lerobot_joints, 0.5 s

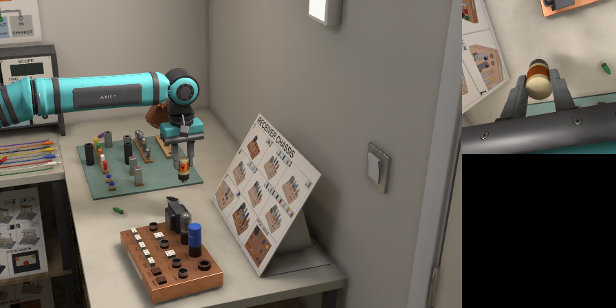R joints 65 5 87 1 87 -92, 343 -588 176, 1 0 -100, -46 89 -1, 30. Base. Camera -1236 -869 948, 90 8 -42, 9 -100 0
{"j1.pos": 64.6, "j2.pos": 5.1, "j3.pos": 87.1, "j4.pos": 0.6, "j5.pos": 87.3, "j6.pos": -92.0, "grip.pos": 27, "forward.pos": 0.0, "left.pos": 0.0, "turn_left.pos": 0.0}

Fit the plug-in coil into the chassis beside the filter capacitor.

{"j1.pos": 77.2, "j2.pos": 5.1, "j3.pos": 85.0, "j4.pos": -0.1, "j5.pos": 89.6, "j6.pos": -105.6, "grip.pos": 0, "forward.pos": 0.0, "left.pos": -0.1, "turn_left.pos": 0.0}
